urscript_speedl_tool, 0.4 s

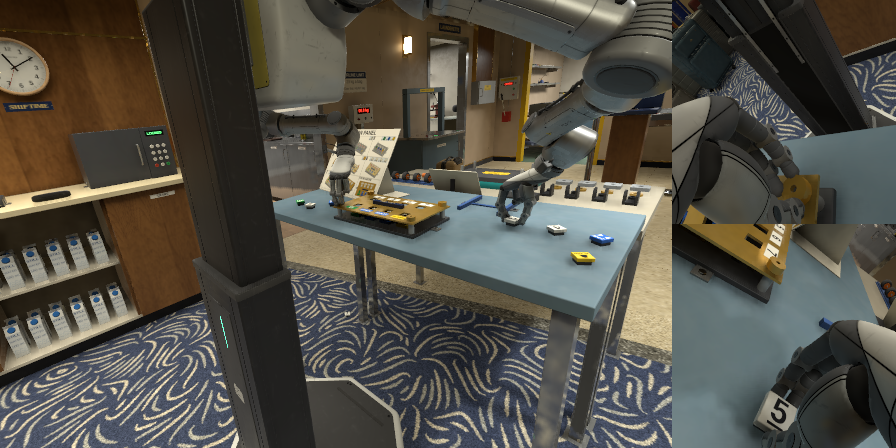R 459 317 834, 0 100 0, -47 0 88, 26, tips 15 30 134, 25 73 135, 7 72 135, -11 47 60. L -11 280 1054, 1 100 0, 27 -1 96, 13, tips 16 -37 133, 25 -70 135, 6 -63 134, -11 -47 60. Base. Camera 1196, -3 33 94, 100 9 0

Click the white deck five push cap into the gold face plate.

speedl(in_tool([0.059, 0.110, -0.151, 0.00, 0.00, 0.45]), a=5) # right
rq_move(227) # right
set_thumb([0.000, 0.000, 0.000]) # right
set_index([0.000, 0.000, 0.000]) # right
set_middle([0.000, 0.000, 0.000]) # right
set_ring([0.000, 0.000, 0.000]) # right
speedl(in_tool([-0.001, 0.000, -0.001, -0.01, 0.02, 0.63]), a=5) # left
rq_move(255) # left
set_thumb([0.000, 0.006, 0.003]) # left
set_index([0.000, 0.003, -0.001]) # left
set_middle([-0.001, -0.004, 0.003]) # left
set_ring([0.000, 0.000, 0.000]) # left
set_base([0.000, 0.000, 0.000])
